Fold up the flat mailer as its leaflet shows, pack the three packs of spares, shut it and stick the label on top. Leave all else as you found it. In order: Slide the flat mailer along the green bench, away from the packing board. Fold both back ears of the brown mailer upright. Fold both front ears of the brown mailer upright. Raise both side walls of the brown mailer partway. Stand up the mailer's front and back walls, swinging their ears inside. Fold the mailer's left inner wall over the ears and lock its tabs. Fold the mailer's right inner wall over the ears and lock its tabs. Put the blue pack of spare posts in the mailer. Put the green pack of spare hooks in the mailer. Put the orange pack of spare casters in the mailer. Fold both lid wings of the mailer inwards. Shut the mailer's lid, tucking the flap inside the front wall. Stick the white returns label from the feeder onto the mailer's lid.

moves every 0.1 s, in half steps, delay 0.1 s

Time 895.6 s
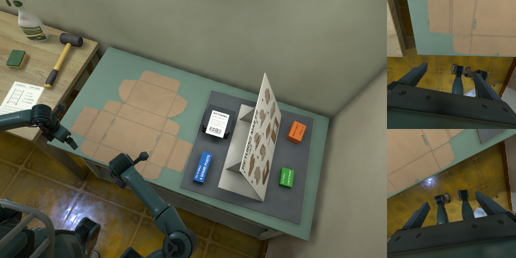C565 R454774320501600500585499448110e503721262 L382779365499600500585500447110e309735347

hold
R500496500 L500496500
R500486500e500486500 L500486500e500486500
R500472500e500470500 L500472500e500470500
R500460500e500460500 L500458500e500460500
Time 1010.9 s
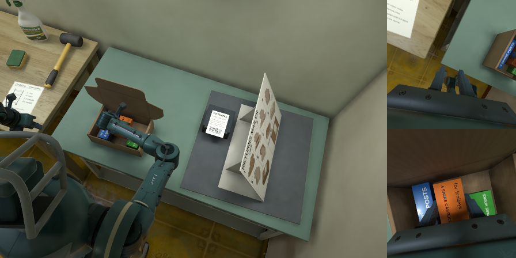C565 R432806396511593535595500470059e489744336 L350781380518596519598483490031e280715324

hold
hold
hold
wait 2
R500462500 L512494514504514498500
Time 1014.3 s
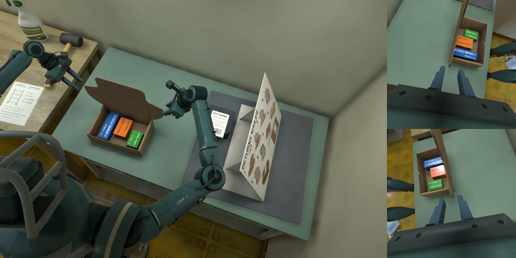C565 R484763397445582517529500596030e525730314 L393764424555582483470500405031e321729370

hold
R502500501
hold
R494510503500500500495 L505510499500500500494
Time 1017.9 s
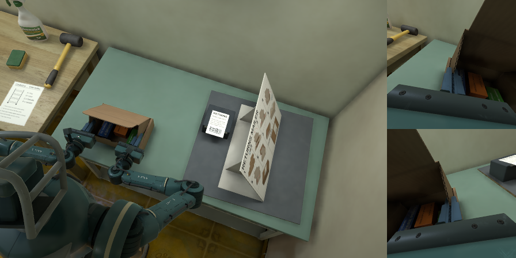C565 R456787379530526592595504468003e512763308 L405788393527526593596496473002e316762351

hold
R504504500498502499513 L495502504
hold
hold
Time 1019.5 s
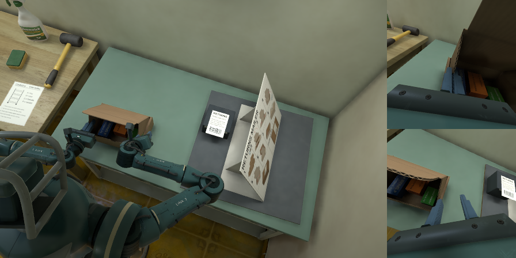C565 R463769373510576564588463530044e527733310 L404788394526526593596497474002e316762351

R498452531448436479500
R499450530448436479507
R501450531449436480500
R492458530453442482506
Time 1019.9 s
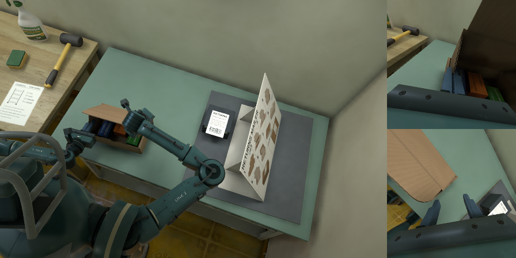C565 R463758380501594533556472578058e521720320 L405788394526526593596497474002e316762351

R469472528460458488500
R447490527468474495506
R427504526476488502500
R426516519481498505500
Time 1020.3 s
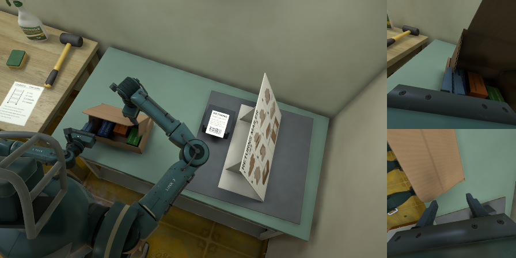C565 R455753386502600506529494595070e505715333 L405788394526526593596497474002e316762352

R454526496
R481532477e503510499 L500500500502502501500
R493538473 L500498500502504501500
R494544475502500501497 L498496499501504503500
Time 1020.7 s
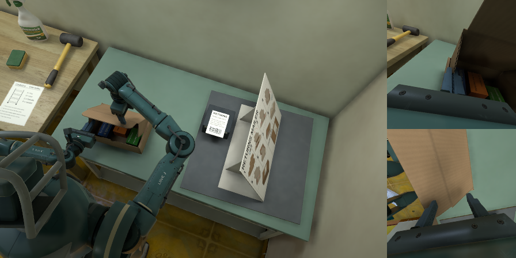C565 R446759385500600500529500596070e502718335 L404789394527526593596498473002e315761351

R495550481503500499500 L497498501
R496548486505500499491 L499498502499502502500
R499546495508500498500 L499500502499504502500
R503542502511502497489
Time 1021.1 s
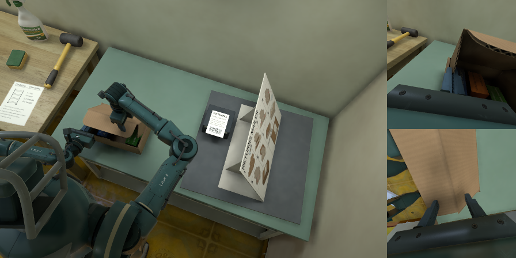C565 R444766381500600501529499596061e504722334 L404788394528525593596499471002e314761351

R504536505512502495500 L498500499499502502500
R506530510515500495496 L500498500499502502500
R509534519515500495500 L500498500
R511536525517502494488
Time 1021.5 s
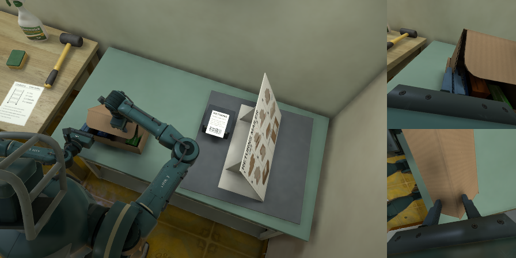C565 R445772383503599513529487595049e505724333 L403789394529525592595501469002e313760351

R510526522526502492500
R508522514531500490490
R508518514532500489490
R506516513529500489490
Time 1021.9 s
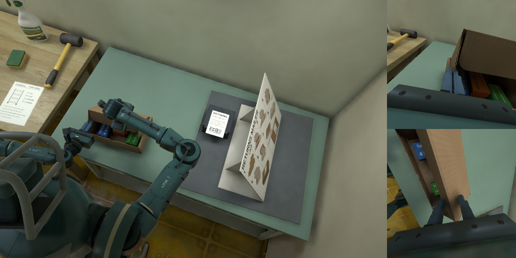C565 R446774386509595530528469591031e507725332 L403788394529525592595502470002e314760351

R506514513528500491490
R506512510522500494500 L503498499498502499512
R506512506511500497500
hold
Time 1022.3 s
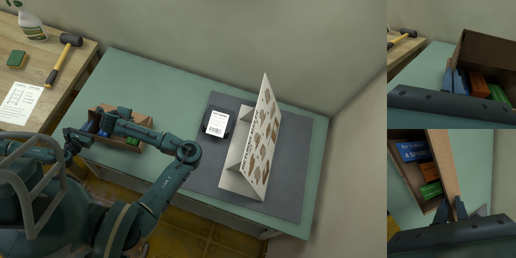C565 R446774389515585550525448582019e508725331 L403788394529526592595501470002e314760351

hold
R500500500500500500500 L500500500
hold
hold
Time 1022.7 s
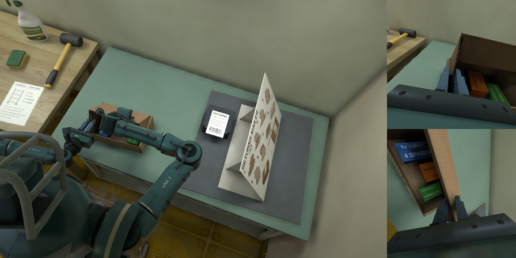C565 R447774389516584551524446581019e508726331 L404788394530526592595501469014e313760351

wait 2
R500502500 L498500496
R502504501 L490496473
R503508502499502502500 L483492450
L480488439
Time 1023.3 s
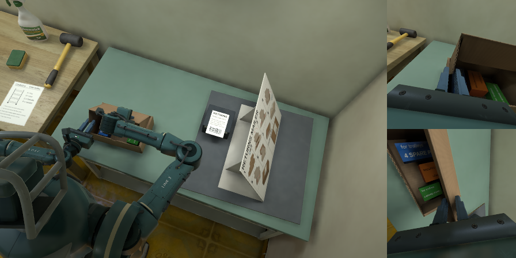C565 R447774389516584551524446581019e508726331 L403787391530526592595501469014e312760350

R503510499 L477486445
R500514493503500499500 L460490474e466478487
R497522485506500497507 L441496505e448454486
R494532478512502495500 L434498522e440442479
